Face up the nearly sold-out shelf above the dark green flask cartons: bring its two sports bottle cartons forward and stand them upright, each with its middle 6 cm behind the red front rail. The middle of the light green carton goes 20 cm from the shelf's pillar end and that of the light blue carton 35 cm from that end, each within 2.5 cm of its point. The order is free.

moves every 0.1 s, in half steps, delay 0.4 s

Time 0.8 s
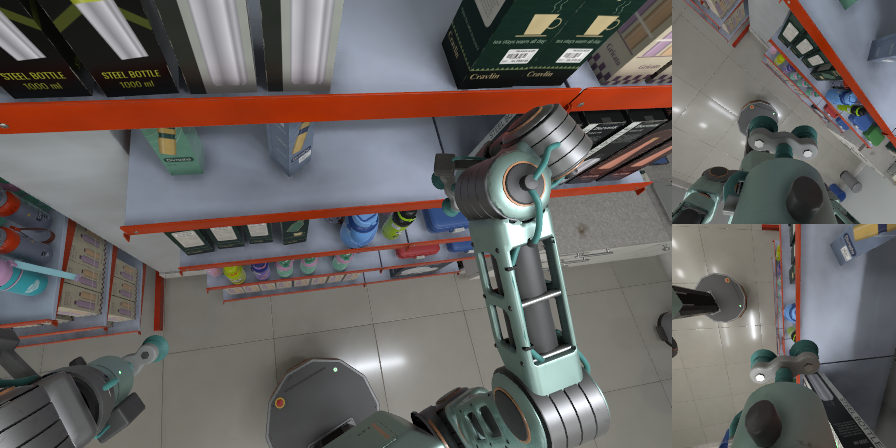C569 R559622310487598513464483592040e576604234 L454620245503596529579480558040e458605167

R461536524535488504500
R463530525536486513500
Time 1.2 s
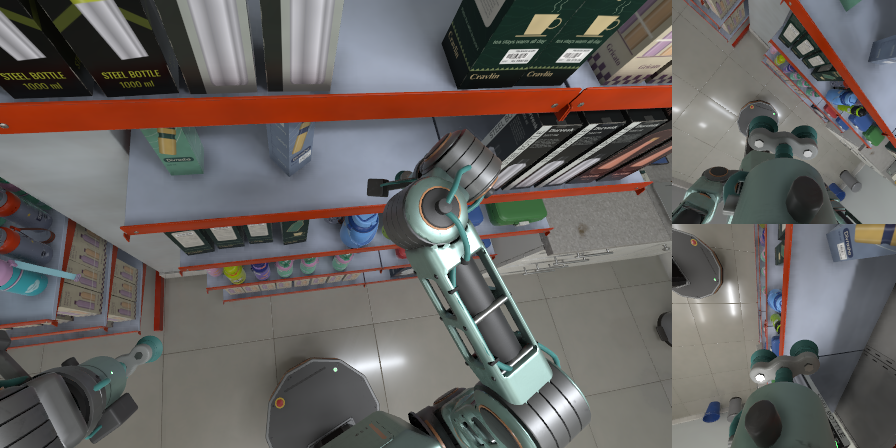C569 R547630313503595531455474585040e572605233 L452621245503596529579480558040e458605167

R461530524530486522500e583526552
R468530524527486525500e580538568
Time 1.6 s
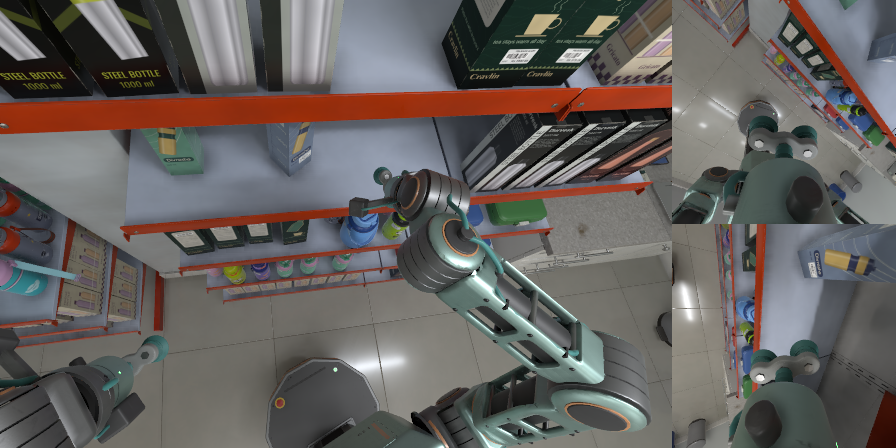C569 R539637319491584554451449571040e594604240 L454620245503596529579480558040e458605168

R477526528526486527500e554554567
R476524525526488527500e548550556
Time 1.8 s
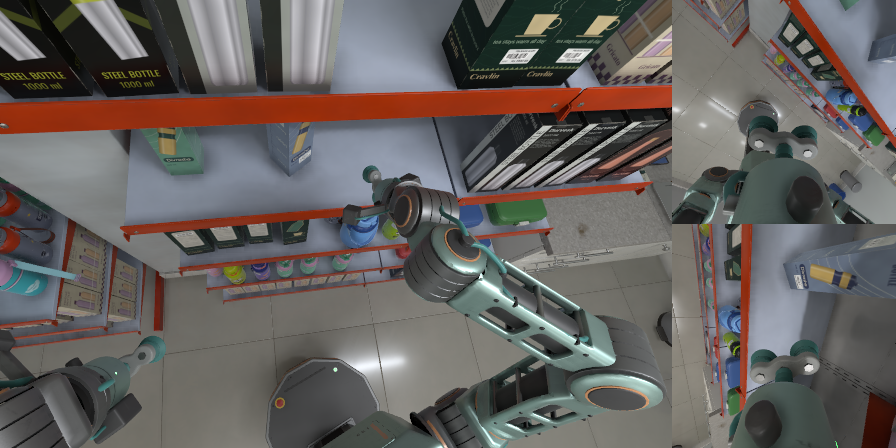C569 R535640321482576562452438562040e602607245 L453620245503596529579480558040e458605168

R472524524526488527500e543556556
R472524524525486526500e539562557
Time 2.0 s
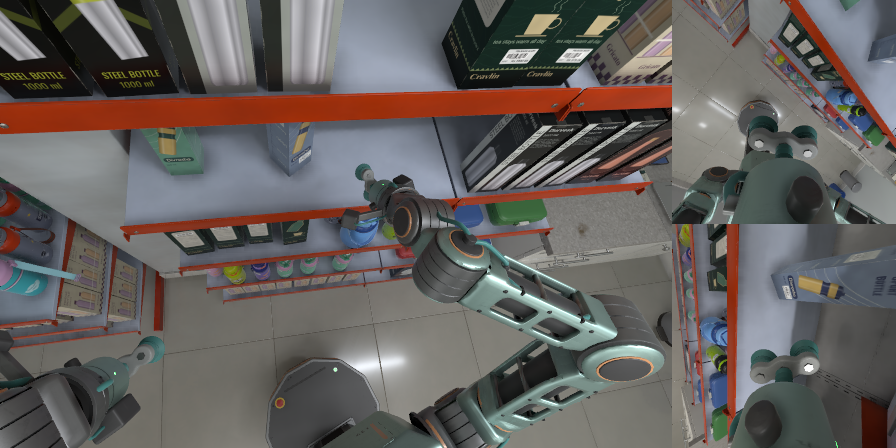C569 R532643324472567568456428553040e610612253 L453620245503596529579480558040e458605167

R475524527525486526500
R476524532525486526500
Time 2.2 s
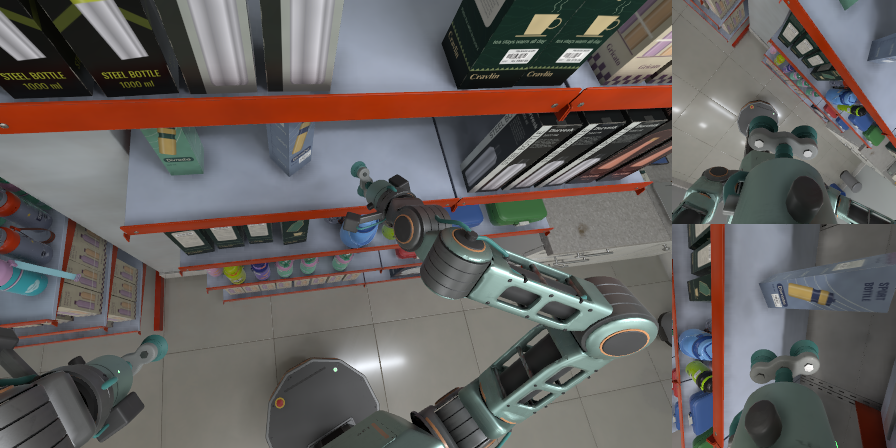C569 R530646327462557573461419544040e616617260 L454620246503596529579480558040e458605167

R476524532524486528500
R471524534524484528500
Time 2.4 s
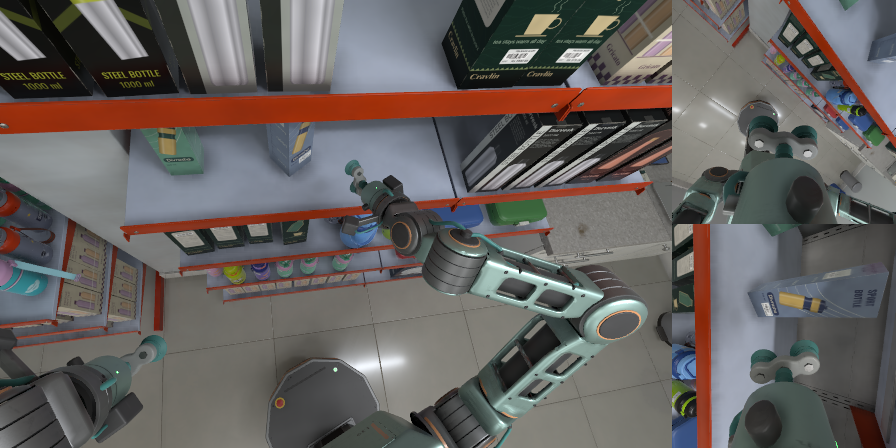C569 R527649329454546576467412534040e620623266 L453620245503596529579480558040e459605168

R463526538524484528500e510562542
R463524538519486524500
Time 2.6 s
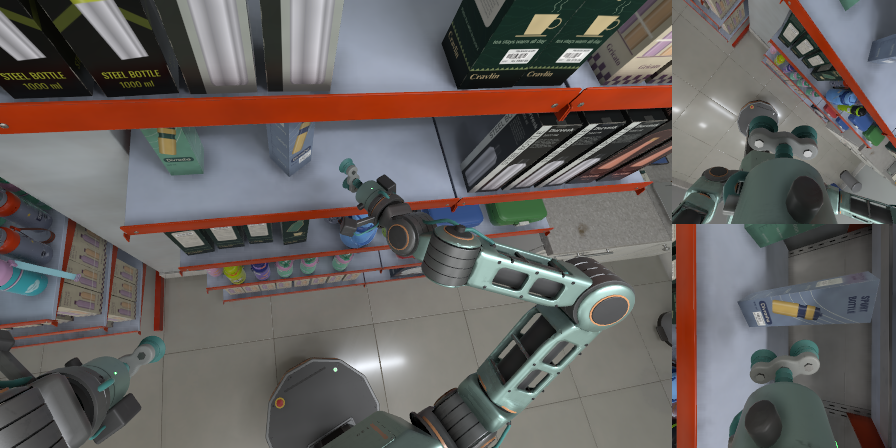C569 R524652333446534577475406524040e624629271 L453620245503596529579480558040e458605167

R464520536515490518500
R474512525509494512500
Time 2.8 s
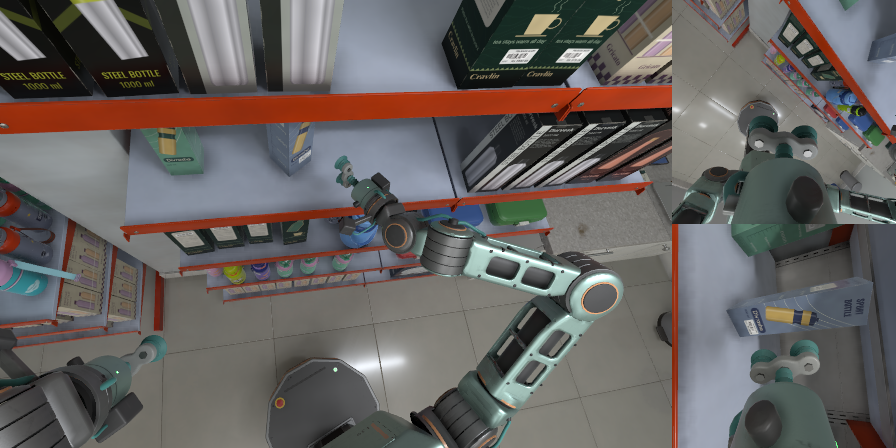C569 R521654336439521576484402514040e626636276 L454620245503596529579480558040e458605167

R488506510504496506500
hold
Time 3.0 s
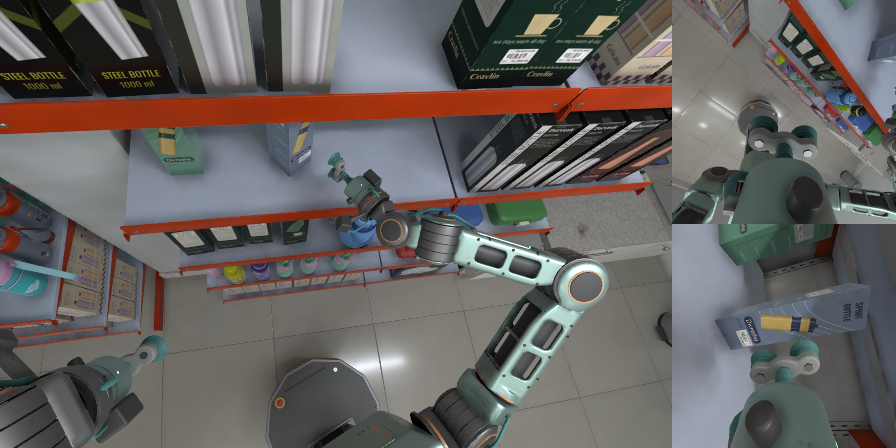C569 R517657340433509574493400506040e627642280 L454620245503596529579480558040e458605167

hold
hold
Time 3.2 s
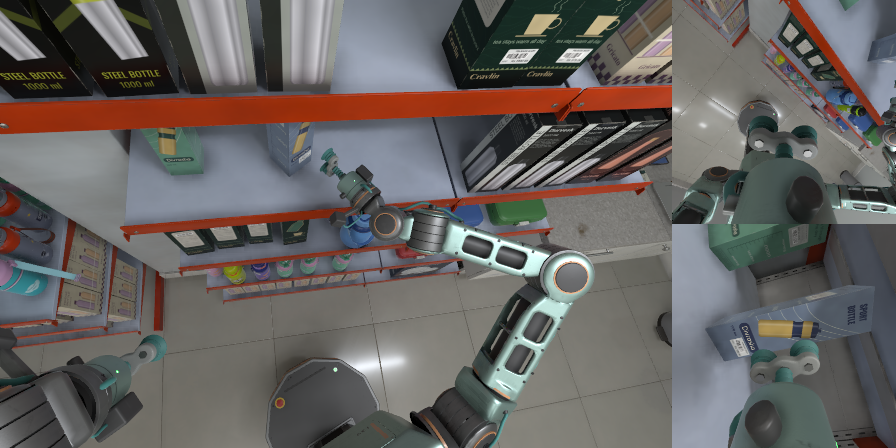C569 R513659344431502572499400501040e626647284 L453620246503596529579480558040e458605167

hold
R488500510500500500460
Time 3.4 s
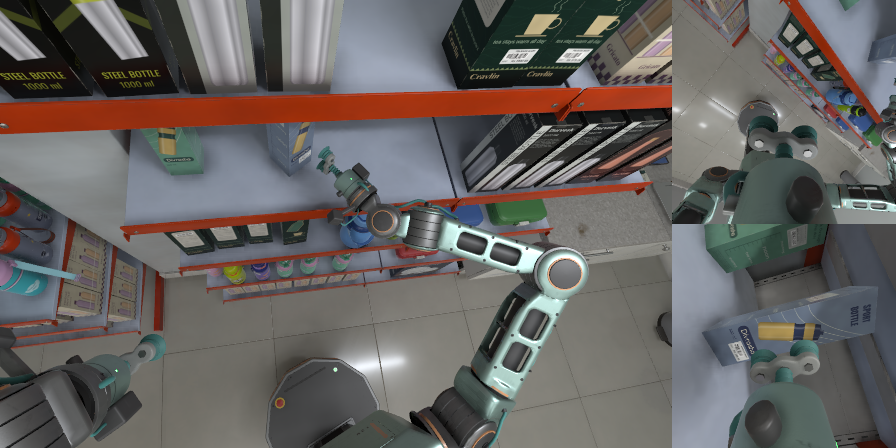C569 R512660345430500572500400500040e625648285 L453620246503596529579480558040e458605167

R477500521
R467500533
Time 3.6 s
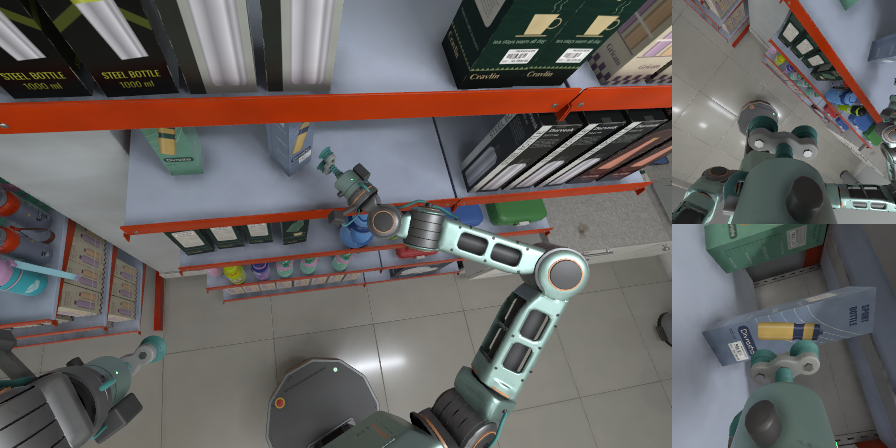C569 R513659345430500572500400500040e625648286 L454620245503596529579480558040e458605167

R458500538
R464500536
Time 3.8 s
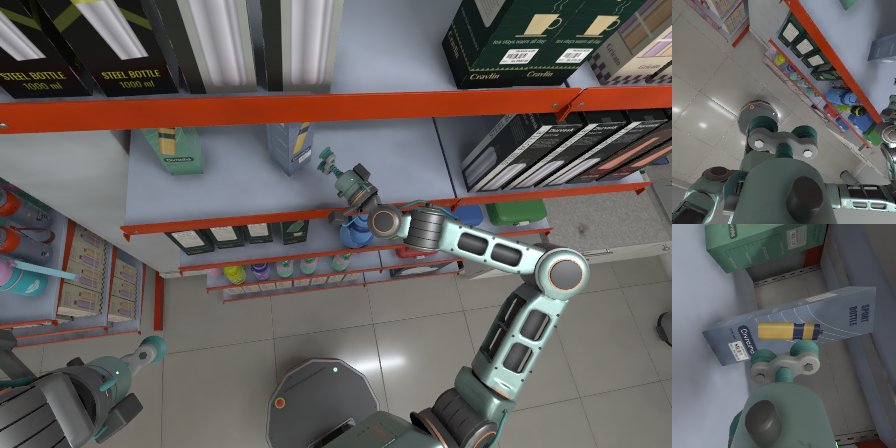C569 R512659345430500572500400500040e625648286 L453620245503596529579480558040e458605167

R473500528
R483498517
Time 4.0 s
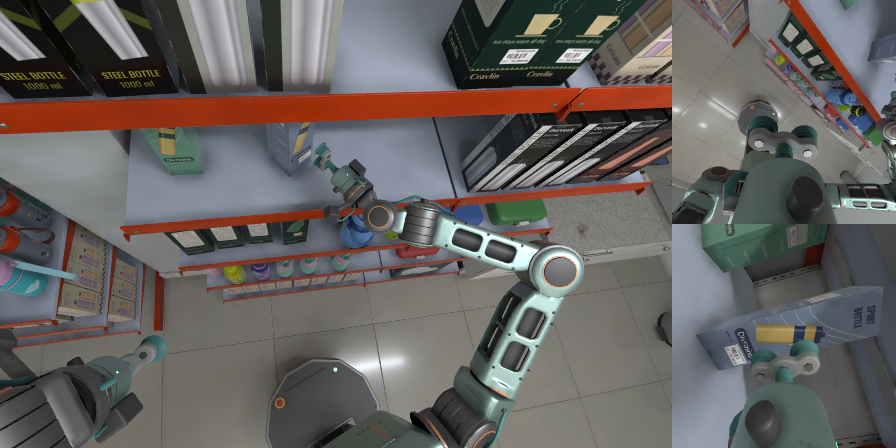C569 R509659348430500572500400500000e622648287 L453620245503596529579480558040e458605167

R488498510
R490498509
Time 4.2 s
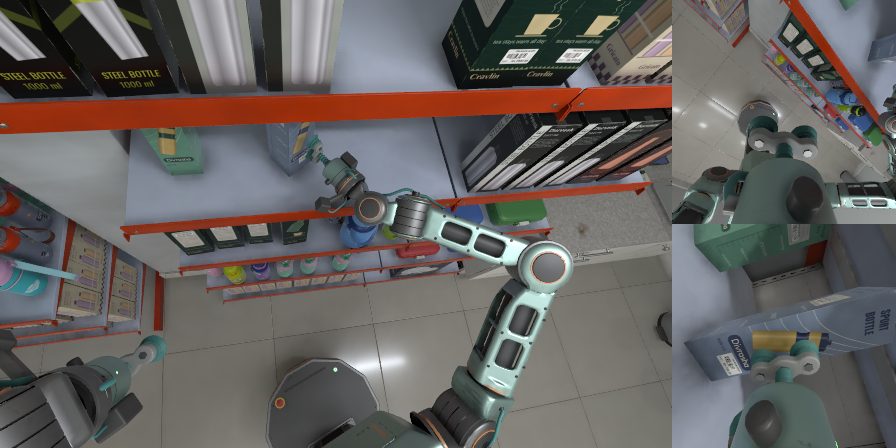C569 R505659352430500572500400500000e617647288 L453620245503596529579480558040e458605167

R490500509
R493498508
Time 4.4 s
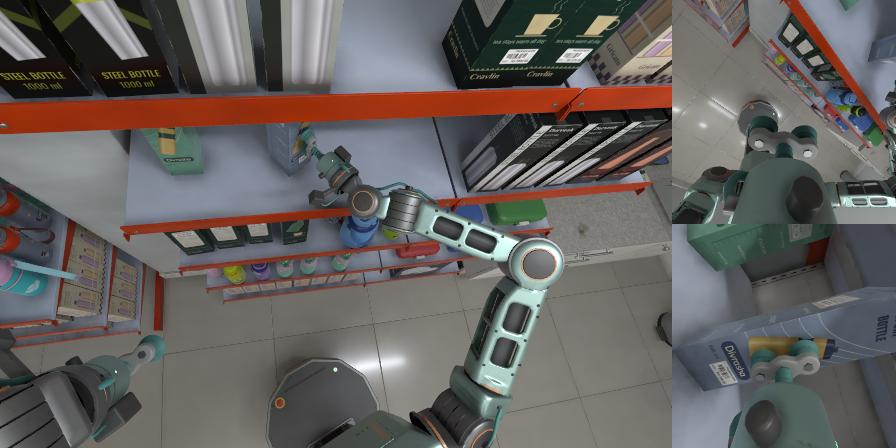C569 R502659355430500571500400500000e613647289 L453620246503596529579480558040e458605167

hold
R499492497
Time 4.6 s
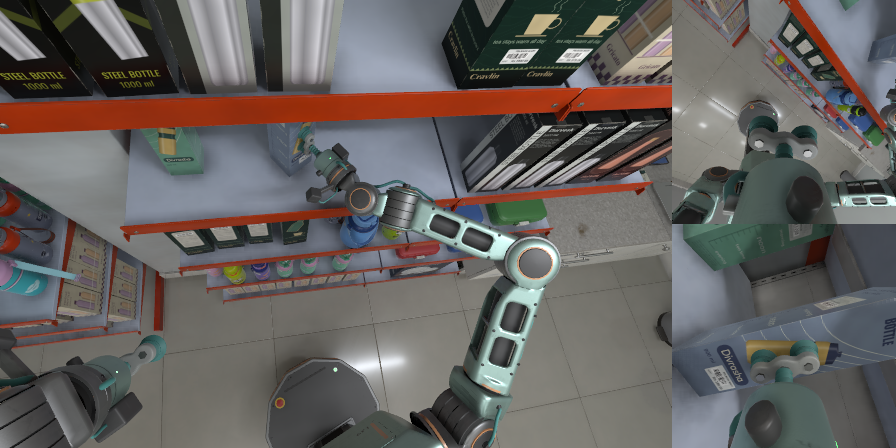C569 R501659356430500572500400500000e611647290 L453620245503596529579480558040e458605167

R502484494
R505480493
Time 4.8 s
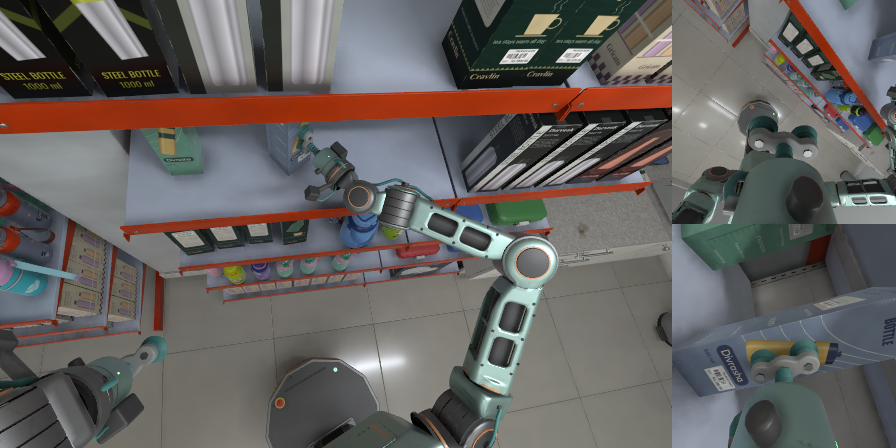C569 R500659357430500571500400500000e610647290 L454620245503596529579480558040e458605167

R505482491
R502490494
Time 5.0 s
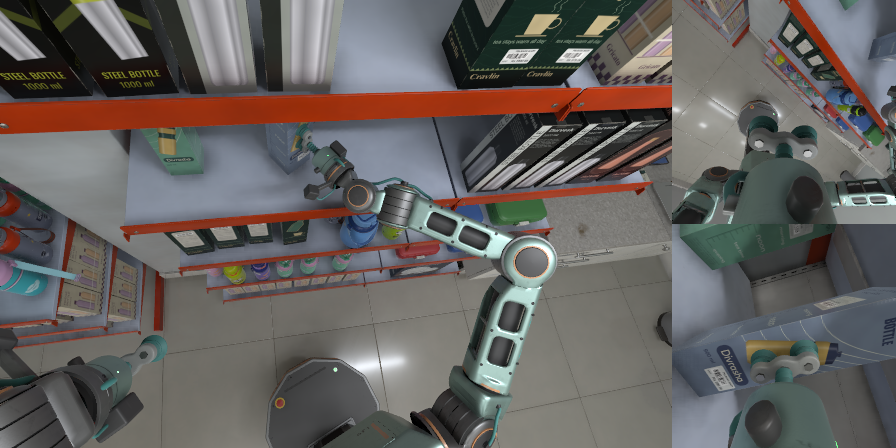C569 R500659358430500571500400500000e610647290 L454620246503596529579480558040e458605167

hold
R497500501
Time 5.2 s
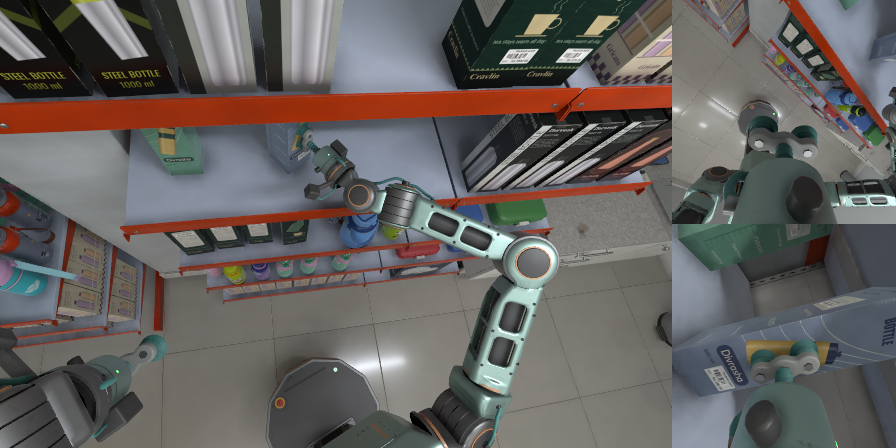C569 R500657357430500571500400500000e610647290 L453620246503596529579480558040e458605167

hold
hold
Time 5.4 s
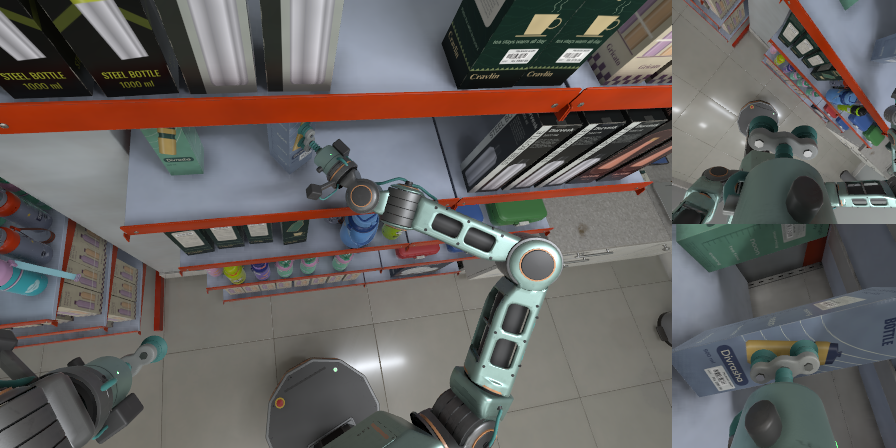C569 R501656356430500572500400500000e611646289 L454620245503596529579480558040e458605167

hold
hold
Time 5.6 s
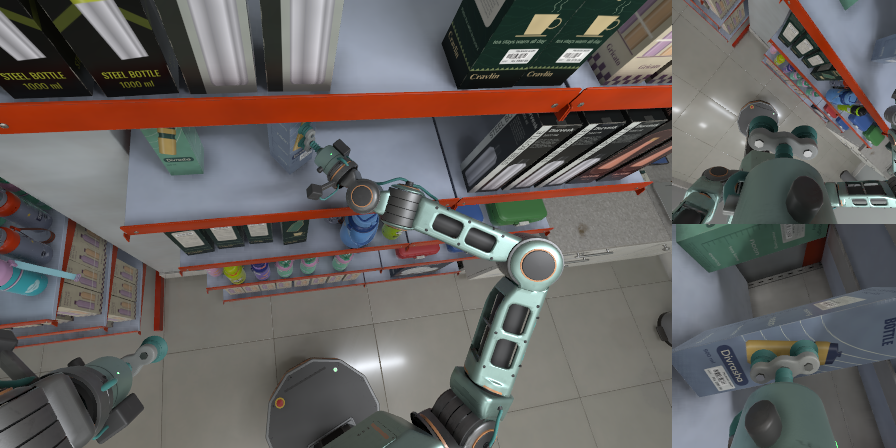C569 R501656356430500572500400500000e611646289 L454620245503596529579480558040e458605167

R498498499
hold
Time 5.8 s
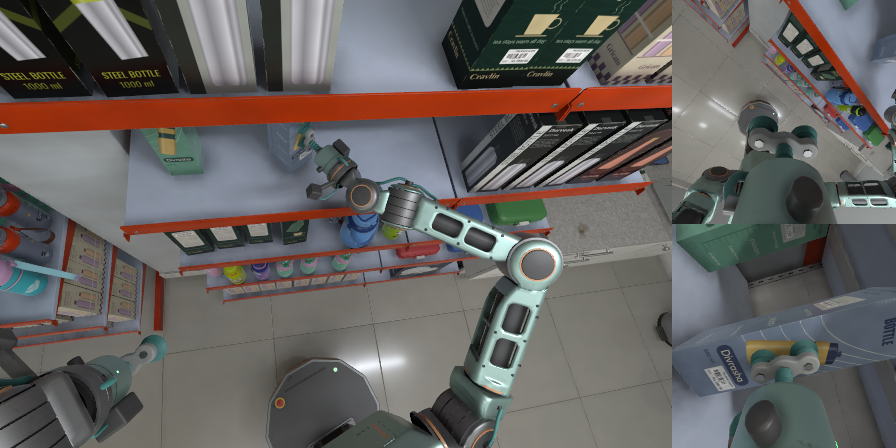C569 R501656356430500572500400500000e611646289 L454620246503596529579480558040e458605167

hold
hold
R491500484500510500500
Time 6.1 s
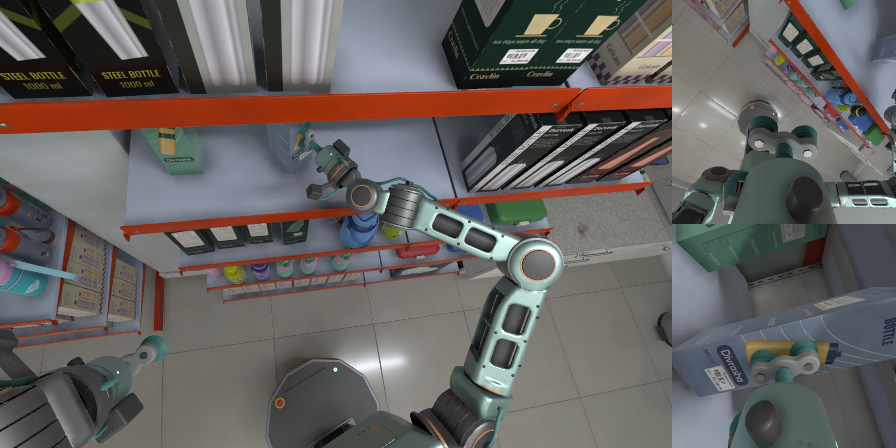C569 R501656356430500572500400500000e611646289 L454620245503596529579480558040e458605167

R486500467500520500500
R482498457500528500500
R479500452500534500500
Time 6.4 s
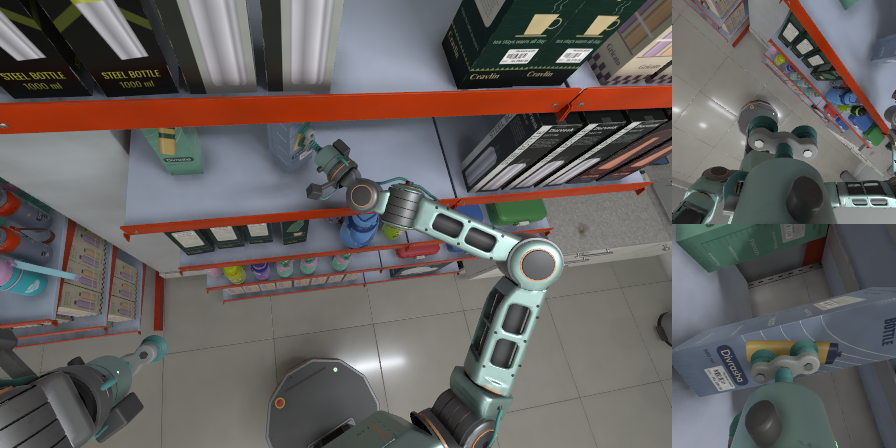C569 R501656356430500572500400500000e611646289 L454620245503596529579480558040e458605167

R476500449500536500500
R478498449501534498500
